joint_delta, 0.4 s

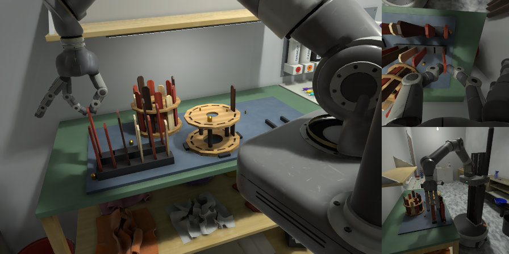R joints -25 46 0 70 -19 74 -71, 677 289 215, 0 3 -100, 27 96 3, 2, tips 0 -15 176, 30 124 157, 0 10 179, -30 124 158. Torso joints 783. Base. Camera -137 426 521, 76 -46 -46, -55 -84 -6

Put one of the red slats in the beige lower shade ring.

R497429482486480600534498t500513494i500488510m500479490r500487510
